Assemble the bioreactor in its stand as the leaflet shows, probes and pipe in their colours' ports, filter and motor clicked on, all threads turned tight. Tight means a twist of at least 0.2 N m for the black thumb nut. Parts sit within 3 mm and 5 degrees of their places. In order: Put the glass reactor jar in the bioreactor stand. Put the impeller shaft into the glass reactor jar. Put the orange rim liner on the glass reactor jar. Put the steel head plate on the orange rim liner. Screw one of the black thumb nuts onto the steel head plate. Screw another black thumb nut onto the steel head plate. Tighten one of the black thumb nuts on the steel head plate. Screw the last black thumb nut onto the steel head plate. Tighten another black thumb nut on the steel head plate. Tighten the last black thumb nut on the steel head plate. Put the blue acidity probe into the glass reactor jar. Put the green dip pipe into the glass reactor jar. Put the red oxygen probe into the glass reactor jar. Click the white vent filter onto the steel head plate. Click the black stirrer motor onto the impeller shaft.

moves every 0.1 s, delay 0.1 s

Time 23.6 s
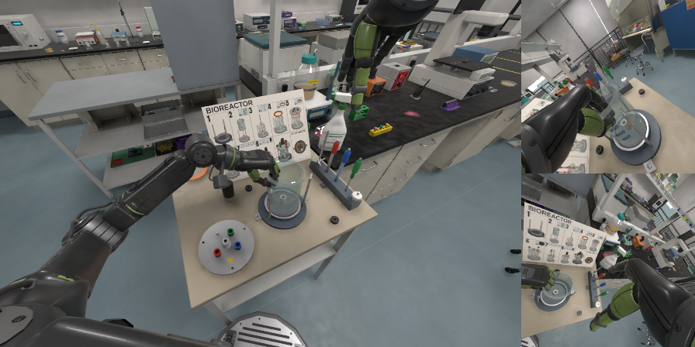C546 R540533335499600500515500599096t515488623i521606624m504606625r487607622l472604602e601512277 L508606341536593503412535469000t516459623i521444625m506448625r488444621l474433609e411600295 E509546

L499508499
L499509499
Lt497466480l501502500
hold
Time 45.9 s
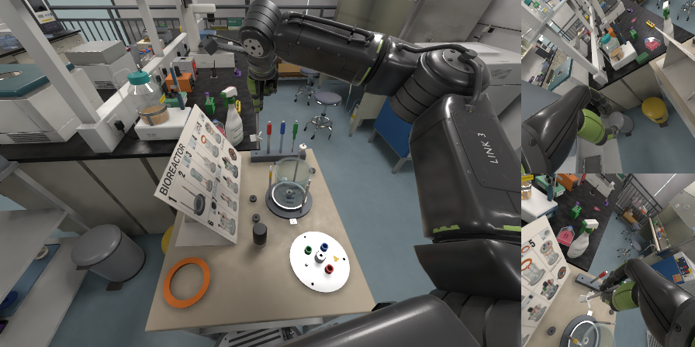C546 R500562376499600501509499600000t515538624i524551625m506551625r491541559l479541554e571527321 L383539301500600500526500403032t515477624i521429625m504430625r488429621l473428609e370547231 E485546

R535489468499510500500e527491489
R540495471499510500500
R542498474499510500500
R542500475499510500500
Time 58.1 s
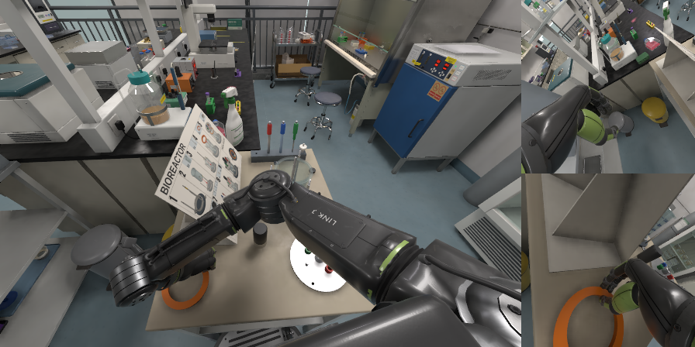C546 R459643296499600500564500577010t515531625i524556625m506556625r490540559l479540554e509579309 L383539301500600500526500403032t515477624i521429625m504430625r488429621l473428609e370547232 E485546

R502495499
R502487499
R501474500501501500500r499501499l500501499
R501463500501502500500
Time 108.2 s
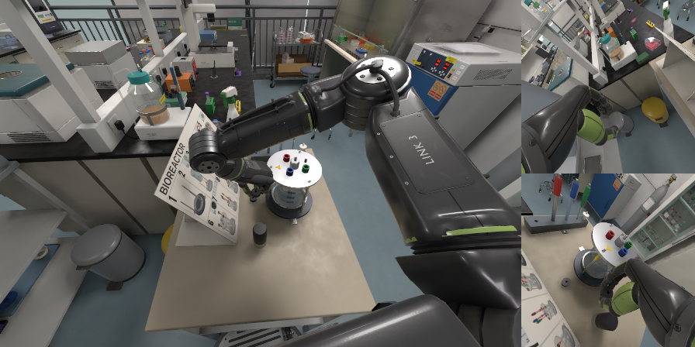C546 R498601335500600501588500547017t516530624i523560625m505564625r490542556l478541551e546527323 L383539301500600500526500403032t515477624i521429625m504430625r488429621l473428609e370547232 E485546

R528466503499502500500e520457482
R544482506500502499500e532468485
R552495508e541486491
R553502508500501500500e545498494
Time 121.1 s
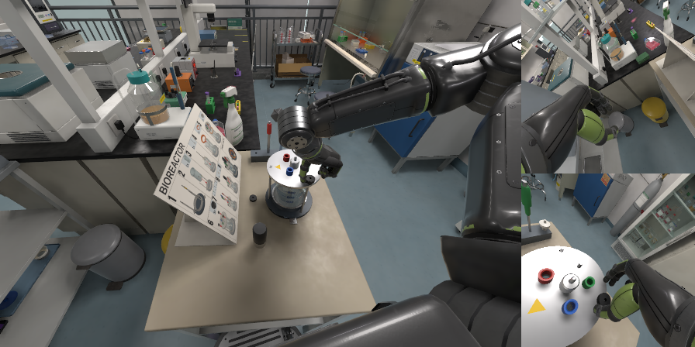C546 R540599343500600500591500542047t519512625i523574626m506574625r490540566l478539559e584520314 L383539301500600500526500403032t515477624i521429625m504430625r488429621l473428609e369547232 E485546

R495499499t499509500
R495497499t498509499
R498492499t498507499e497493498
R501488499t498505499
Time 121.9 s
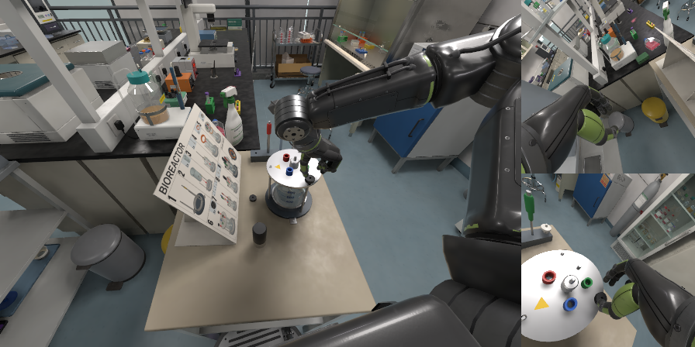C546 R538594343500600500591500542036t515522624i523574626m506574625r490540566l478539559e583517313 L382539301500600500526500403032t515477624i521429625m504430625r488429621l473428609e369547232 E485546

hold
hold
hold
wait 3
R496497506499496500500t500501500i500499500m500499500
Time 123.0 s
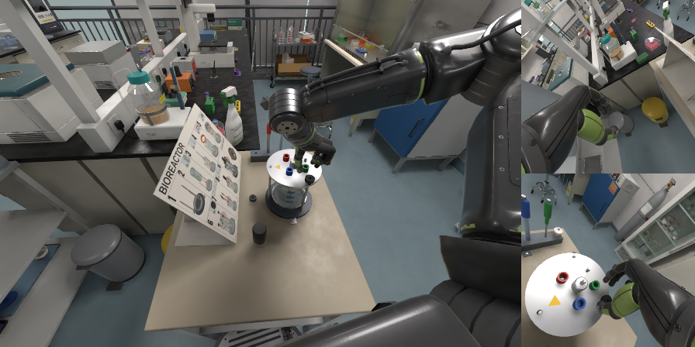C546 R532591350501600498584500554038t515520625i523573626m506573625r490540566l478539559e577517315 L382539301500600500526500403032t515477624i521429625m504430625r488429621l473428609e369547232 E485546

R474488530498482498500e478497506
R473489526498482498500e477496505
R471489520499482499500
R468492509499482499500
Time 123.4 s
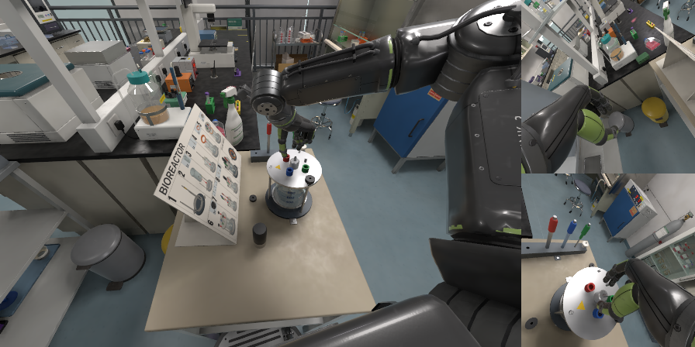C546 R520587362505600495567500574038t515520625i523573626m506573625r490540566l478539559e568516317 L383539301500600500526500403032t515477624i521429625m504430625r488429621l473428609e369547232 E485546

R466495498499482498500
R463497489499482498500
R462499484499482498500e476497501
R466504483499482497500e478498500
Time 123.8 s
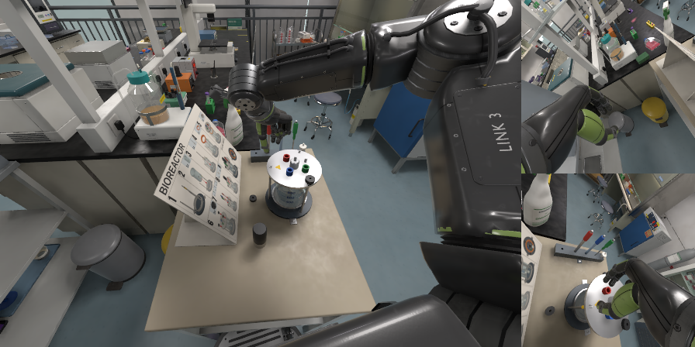C546 R504585360510599495544500590038t515520625i523573626m506573625r490540566l478539559e559515318 L383539301500600500526500403032t515477624i521429625m504430625r488429621l473428609e369547232 E485546

R472510486499482497500e482502502
R481521490499482498500e489509505
R490530494500482498500e496513507
R497538497500482498500e499518508
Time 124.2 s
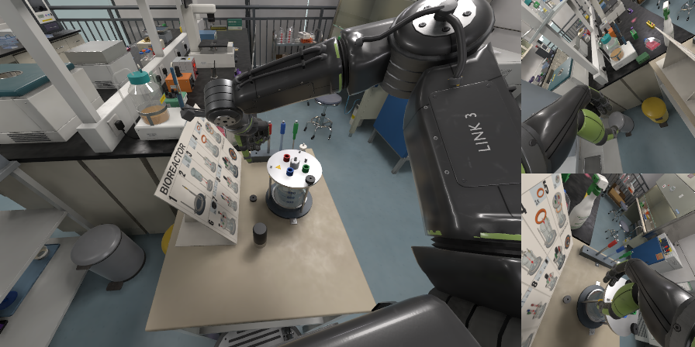C546 R493592356516599497518500598038t515520625i523573626m506573625r490540566l478539559e554518320 L383539301500600500526500403032t515477624i521429625m504430625r488429621l473428609e370547232 E485546

R500541499500482498500e501518508
R501543499500482498500
R500542498500482498500
R501543498500482497500
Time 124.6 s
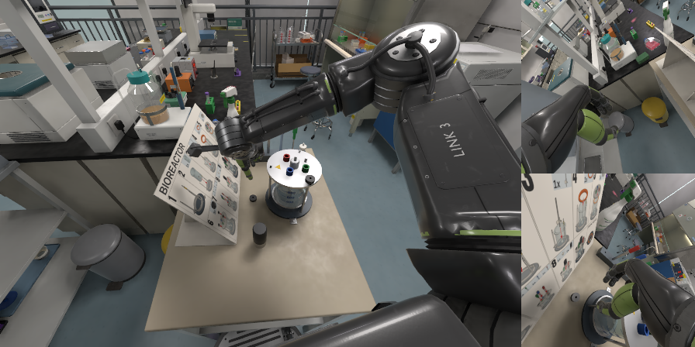C546 R492610355520598502491500600038t515520625i523573626m506573625r490540566l478539559e554527323 L383539301500600500526500403032t515477624i521429625m504430625r488429621l473428609e370547232 E485546

R501541499501482497500e505531509
R501537499501484498500e506532508
R501532499501487499500e505529506
R501524499501490499500e505523504
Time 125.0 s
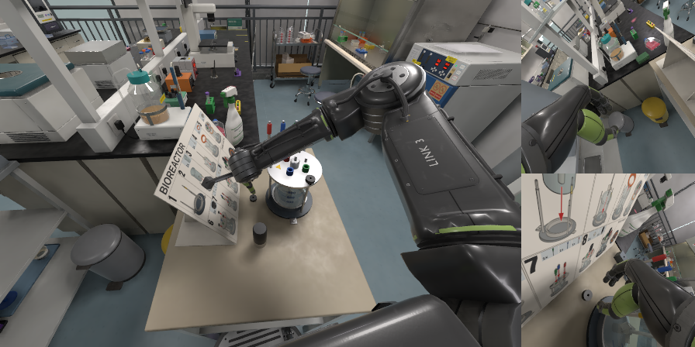C546 R492627355523597508466500594038t515520625i523573626m506573625r490540566l478539559e556539326 L383539301500600500526500403032t515477624i521429625m504430625r488429621l473428609e370547232 E485546

R501516499501493500500e507520503
R501507499
R501501499500499500500
hold
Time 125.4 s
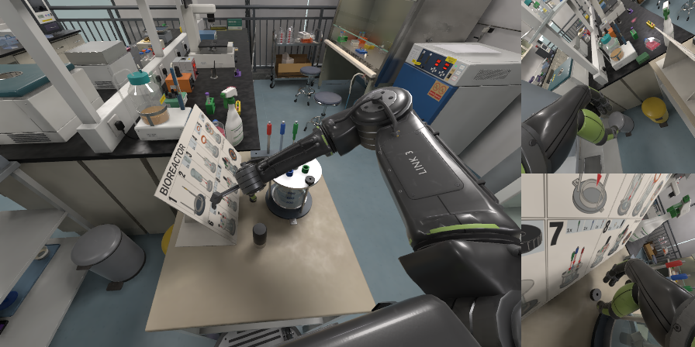C546 R492635355523597511458500591038t515520625i523573626m506573625r490540566l478539559e557546327 L383540301500600500526500403032t515477624i521429625m504430625r488429621l473428609e369548231 E485546

hold
hold
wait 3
R501498501
hold
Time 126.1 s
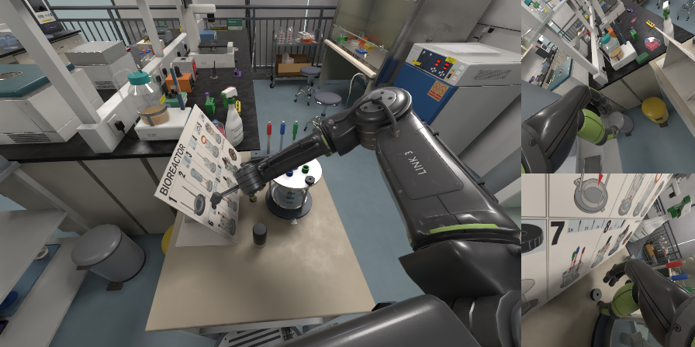C546 R492634355524597511458500591038t515520625i523573626m506573625r490540566l478539559e557545327 L383540301500600500526500403032t515477624i521429625m504430625r488429621l473428609e369547231 E485546

hold
hold
R505509498
R507519498
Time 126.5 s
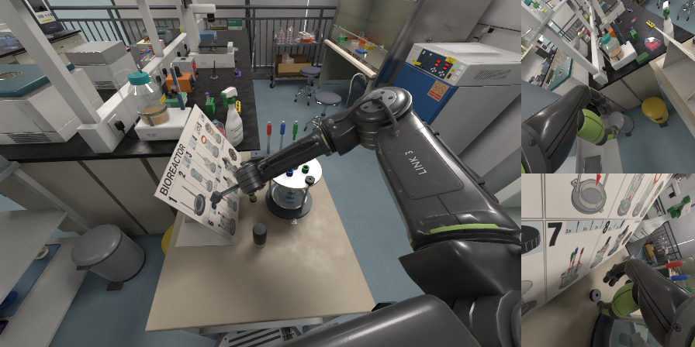C546 R492634355523597511458500591038t515520625i523573626m506573625r490540566l478539559e558546327 L383540301500600500526500403032t515477624i521429625m504430625r488429621l473428609e369547231 E485546

R506520499e502519501
R503514500501501501500e504522501
R501508499
hold
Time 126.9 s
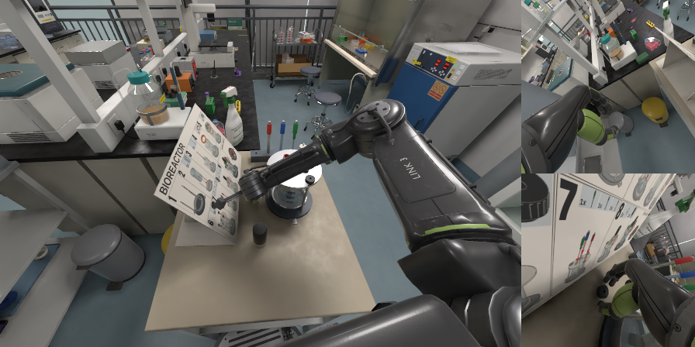C546 R494642355523597511459500591038t515520625i523573626m506573625r490540566l478539559e559553327 L383539301500600500526500403032t515477624i521429625m504430625r488429621l473428609e369547231 E485546

hold
hold
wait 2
Rt500506500i500495500m500495500
hold
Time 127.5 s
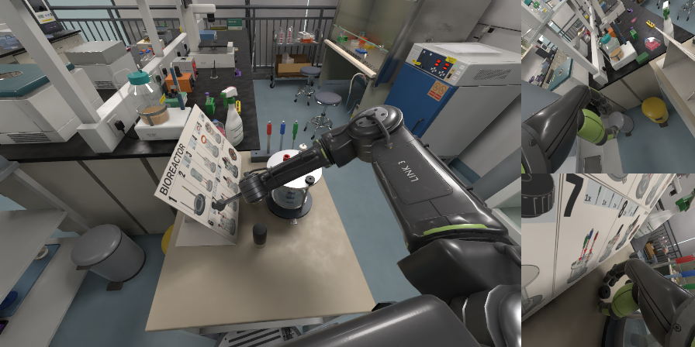C546 R494642355523597511459499591036t515521625i523572626m506572625r490540566l478539559e559554327 L383540301500600500526500403032t515477624i521429625m504430625r488429621l473428609e369547231 E485546

Rt500506500i500494500m500495500
Rt500505500i500494500m500495500
Rt500505500i500494500m500495500
Rt500505500i500494500m500495500
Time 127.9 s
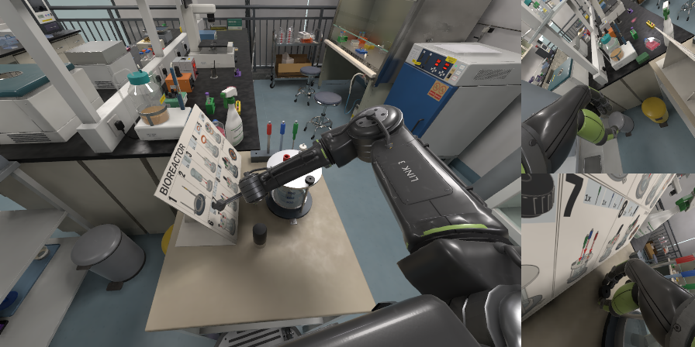C546 R494642355523597511459499591022t515528625i523565626m506565625r490540566l478539559e559554327 L383540301500600500526500403032t515477624i521429625m504430625r488429621l473428609e369547231 E485546

Rt500500499i500499499m500495500
Rt500507498i500496499m500498499
Rt501517495i499493497m500495497r500500497l501501498
Rt502525492i499489497m500492496
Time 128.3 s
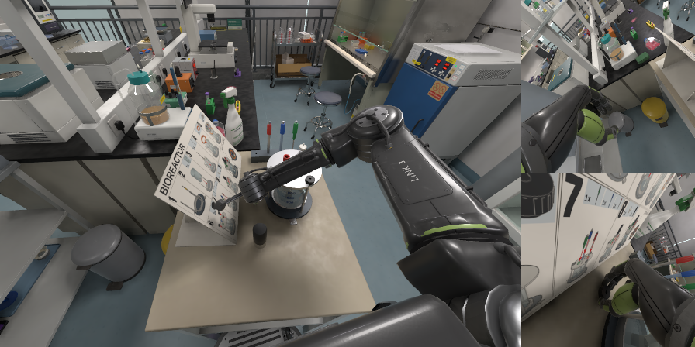C546 R494642355523597511459499591020t515529624i524564626m506563625r490540566l479539559e559554327 L383540301500600500526500403032t515477624i521429625m504430625r488429621l473428609e369547231 E485546

Rt503525492i498488496m499490496r500500497l501500497
Rr500500497l501500498
Rt503523492i498487496r500500497l500500498
Ri498487496r500500497l500500498
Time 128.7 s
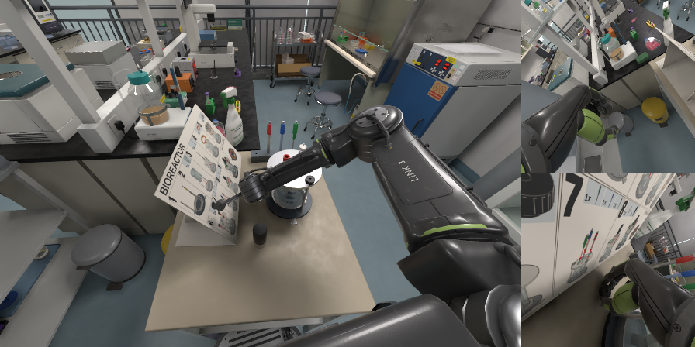C546 R494642355523597511459499591018t514530624i524564625m506563625r490540562l479540556e559554327 L383540301500600500526500403032t515477624i521429625m504430625r488429621l473428609e369547231 E485546

Rr500500497l500500498
R501494499
R502485499r500501497l500501498
R502475500
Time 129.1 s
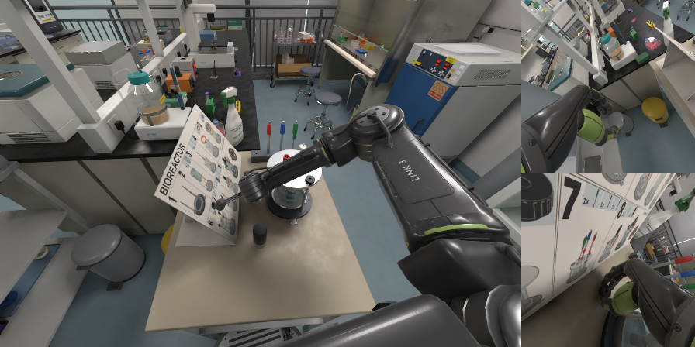C546 R494640355523597511459499591018t514530624i524564626m506563625r490540559l479540553e560552327 L383540301500600500526500403032t515477624i521429625m504430625r488429621l473428609e370547231 E485546

R501466500
R501459499500501500500r500501499l500501499e505473497
R502453499e506468495
R502450499500502500500
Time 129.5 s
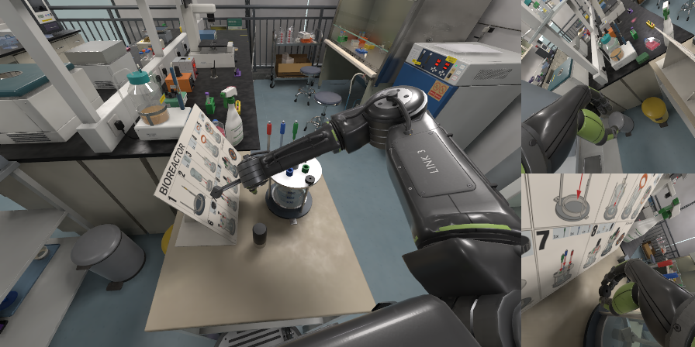C546 R494622355523597511460499591018t514530624i524564626m506563625r490542557l478541552e563540326 L383539301500600500526500403032t515477624i521429625m504430625r488429621l473428609e370547232 E485546

R502449499t504522492r500501499l500501499
R503450499500502499500
R507450499500502499500e509473491
R516458499499502500500e517476489
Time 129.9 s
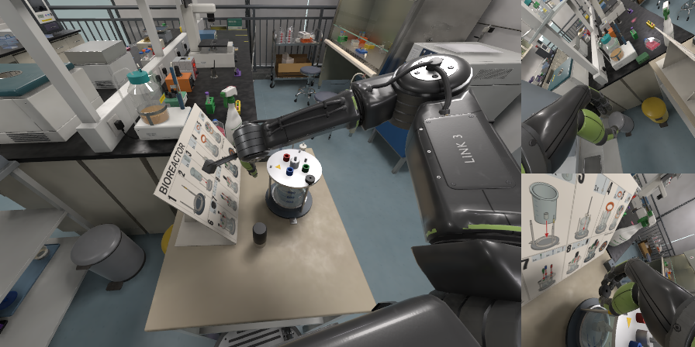C546 R495601355524597511462499593018t515531624i524564626m506563625r490542556l478542551e567529322 L383539301500600500526500403032t515477624i521429625m504430625r488429621l473428609e370547232 E485546

R529472500500502501500
R534487501500502500500
R529497501500502500500
R518502500
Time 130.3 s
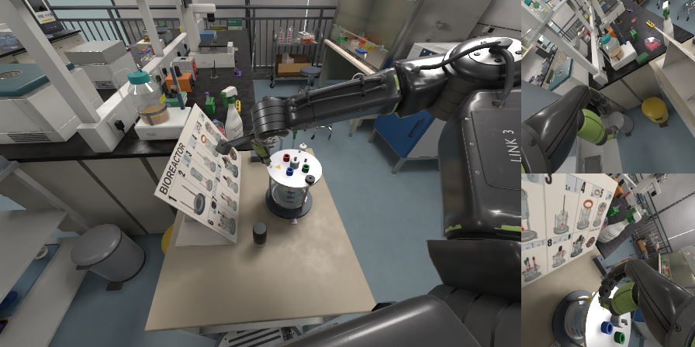C546 R507594356523597510465499594018t516531624i524564626m506563625r490542556l478542551e579526318 L383539301500600500526500403032t515477624i521429625m504430625r488429621l473428609e369547232 E485546

R507501500
hold
hold
hold
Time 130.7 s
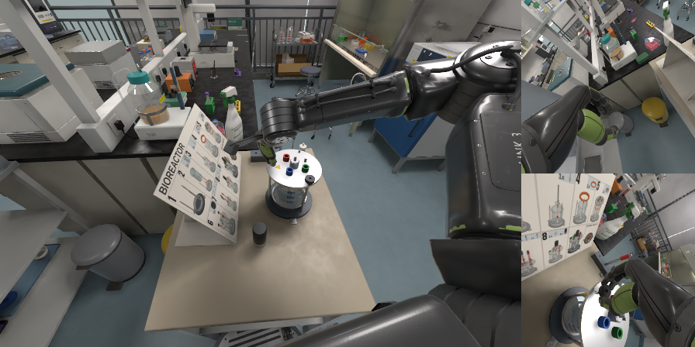C546 R508594356523597510465499594018t516531624i524564626m506563625r490542556l478542551e581526318 L382539301500600500526500403032t515477624i521429625m504430625r488429621l473428609e369547232 E485546

Ri497486495
hold
hold
hold
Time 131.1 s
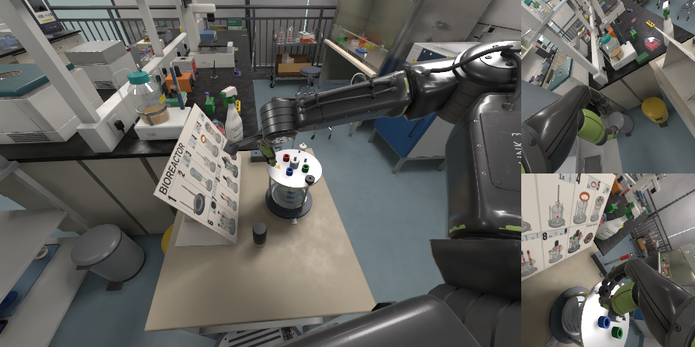C546 R508594356523597510465499594018t516530624i524564626m505563625r490542556l478542551e580526318 L383539301500600500526500403032t515477624i521429625m504430625r488429621l473428609e369547232 E485546

R501502498
R502505497
R502505498
R502504500
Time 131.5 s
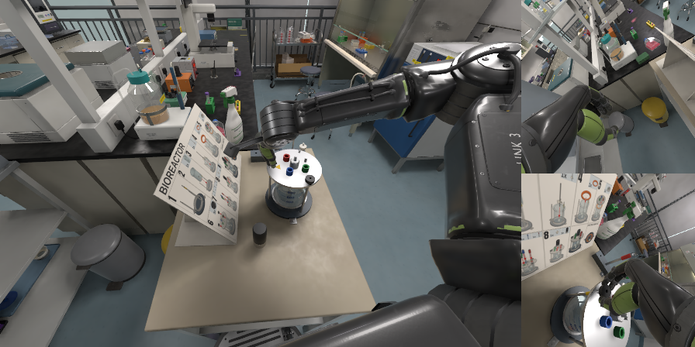C546 R509596355523597510465499594018t516530624i524564626m505563625r490542556l478542551e581527318 L383539301500600500526500403032t515477624i521429625m504430625r488429621l473428609e369547232 E485546

R502503501t502522493
R503503501
R502503501
R502504500
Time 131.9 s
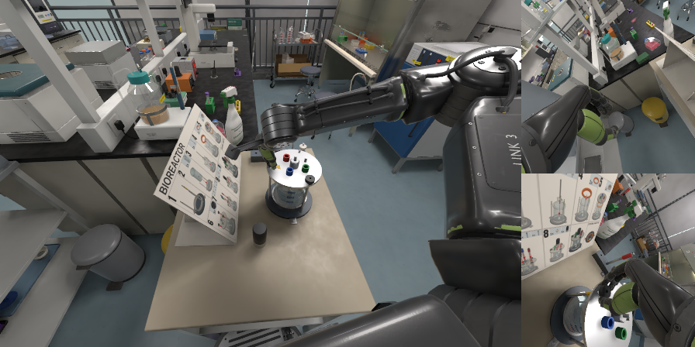C546 R509597356523597510465499594018t515529625i523563625m505563625r490542556l478542551e581528319 L383539301500600500526500403032t515477624i521429625m504430625r488429621l473428609e369547232 E485546

R502505499
R502506499
hold
hold
R502502500499500501500t502518494i499491497m500494497
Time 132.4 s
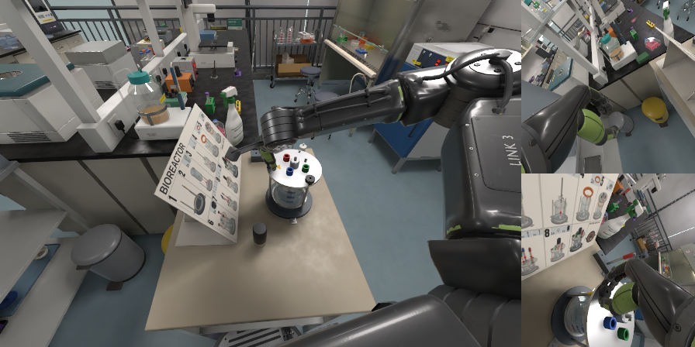C546 R509598356523597510465499594018t515529625i523563625m505562625r490542556l478542551e580529319 L383539301500600500526500403032t515477624i521429625m504430625r488429621l473428609e370547232 E485546

R502502501498500503500t500506498i500497499m500498499
R501502504497500507500t500499500i500501500m500501500e508504498
R500501507495499511500t500498500i500504500m500504500e514506496
R499500509494499514500t501497500i500506501m500506501
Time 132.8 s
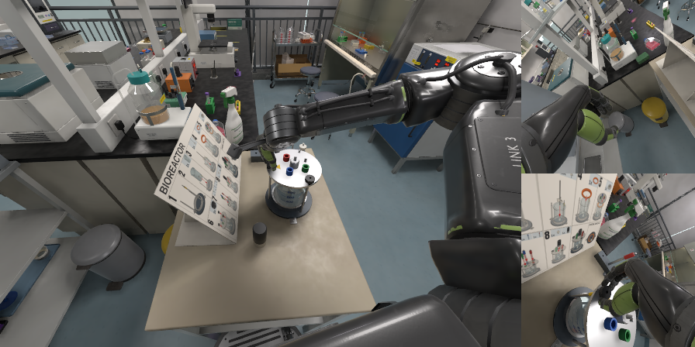C546 R508599357516598507465500594023t514525625i524563625m505562624r490542556l478542551e584530318 L383539301500600500526500403032t515477624i521429625m504430625r488429621l473428609e369547232 E485546

R498499510494500515500t501494499i500510500m500510500r500500503l501498502
R493499508497500510500i500508500m501508501r500499504l501497504
R487499506t502502499m501506500r500500505l500499504
R485498507t503507499r500500504l500499503
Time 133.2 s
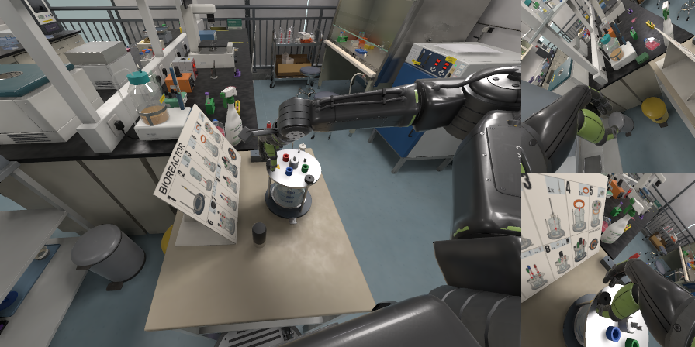C546 R505599360501600500465501594047t513511624i524573625m506573625r490542559l479540554e586534318 L382539301500600500526500403032t515477624i521429625m504430625r488429621l473428609e369547232 E485546

R488498511t503511499m500501500r499500503
R496498515t501512499l500500502
R505499515t499509499r500500502l500500502
R512499510t499505500
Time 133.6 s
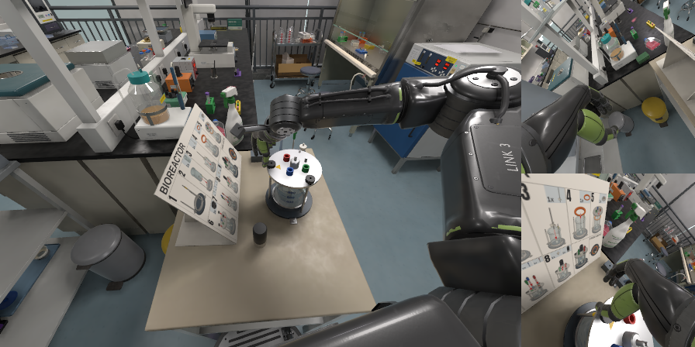C546 R502599365501600500465500594039t517520623i524574625m506574625r490542563l478540557e584534319 L383539301500600500526500403032t515477624i521429625m504430625r488429621l473428609e370547232 E485546

R515498505t498501500l501500502
R515498498t498498501r500499501e510498495
R514499492t498496501
R510500487t498493501r500499501l500499501
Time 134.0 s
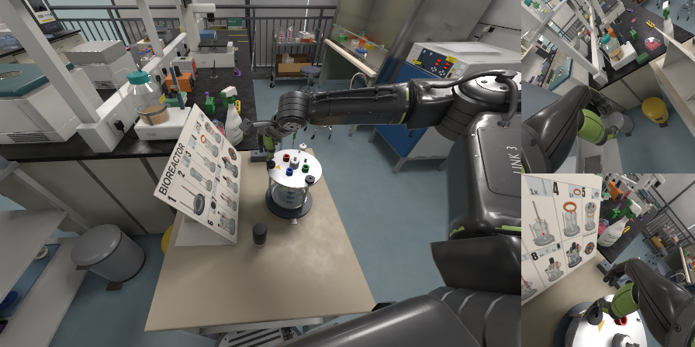C546 R507599366500600501465500594033t516526623i524574625m506574625r490541565l479540559e589534316 L383539301500600500526500403032t515477624i521429625m504430625r488429621l473428609e369547231 E485546

R505501483t499491502r500499501
R498501482t501487502
R491501483t504486502
R484500489t508488501
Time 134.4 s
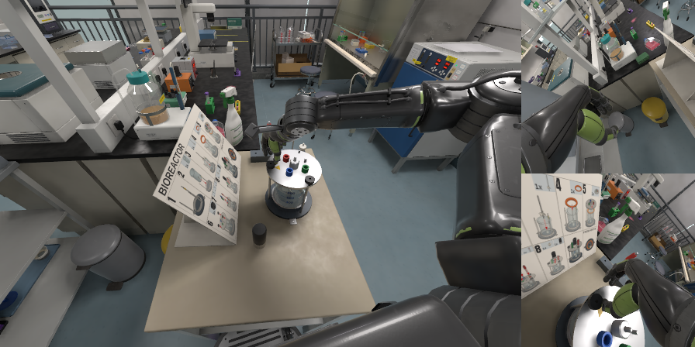C546 R509599361500600500465500594038t507521624i524574625m506574625r490540566l478539560e590534315 L383539301500600500526500403032t515477624i521429625m504430625r488429621l473428609e369547231 E485546

R480499496t511495501
R482499505t510501501
R488499511t507507500
R497500514t503507500
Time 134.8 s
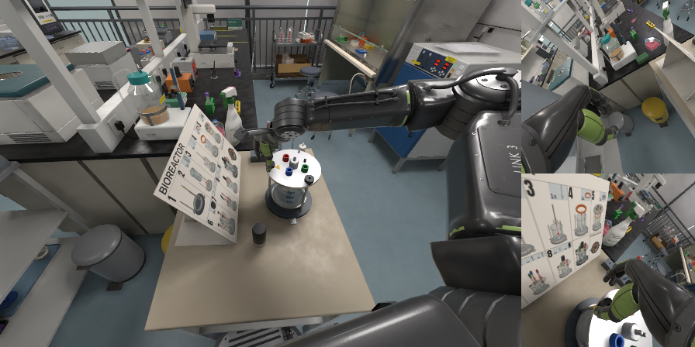C546 R502599362500600500465500594048t518511625i524574625m506574625r490540566l478539560e584534319 L382539301500600500526500403032t515477624i521429625m504430625r488429621l473428609e369547232 E485546

R505499514t499506499
R512498510t496504499e504500498
R515499505e507498496
R517500498t494500500
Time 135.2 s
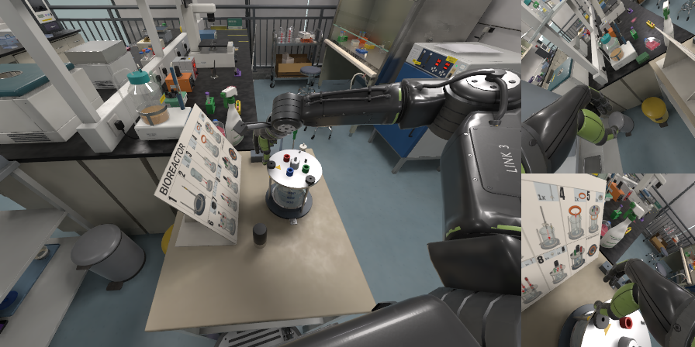C546 R504599367500600500465500594038t520521624i524574625m506574625r490540566l478539560e586534318 L383539301500600500526500403032t515477624i521429625m504430625r488429621l473428609e369547231 E485546

R517500492t493498501
R513501487t493494501
R506502482t495490501
R498501481t498488501
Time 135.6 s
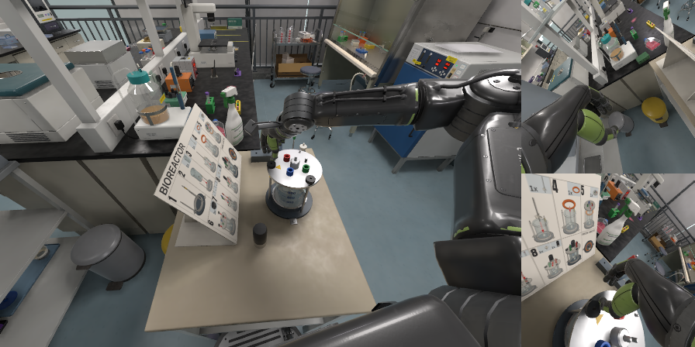C546 R509599364500600501465499594032t511527623i524574625m506574625r490540566l478539560e591534315 L383539301500600500526500403032t515477624i521429625m504430625r488429621l473428609e369547231 E485546

R491500484t503488502
R485499491t506492501
R482499497t509497501
R484499505t510503501
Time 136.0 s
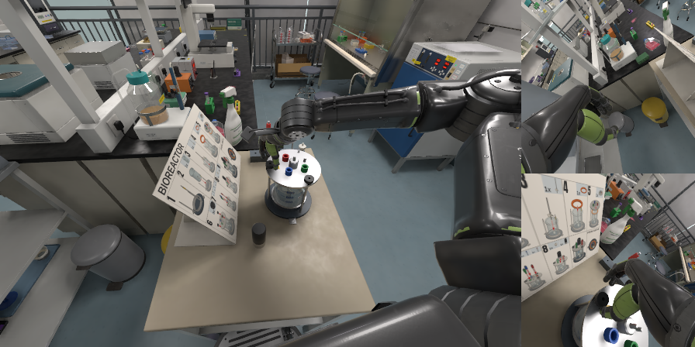C546 R505599360500600500465500594050t508510624i524574625m506574625r490540566l478539560e587534318 L382539301500600500526500403032t515477624i521429625m504430625r488429621l473428609e369547232 E485546

R488499511t509508501
R496499514t506512500
R504500514t502511499
R511499510t499508499
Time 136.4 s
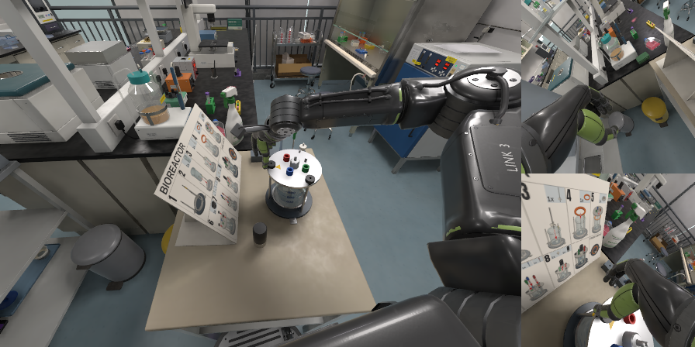C546 R502599365500600500465500594043t520516625i524574625m506574625r490540566l478539560e584535319 L382539301500600500526500403032t515477624i521429625m504430625r488429621l473428609e370547232 E485546

R516499505t497505499e508499496
R517499499t496501500
R515499492t495498500
R511501486t495494501
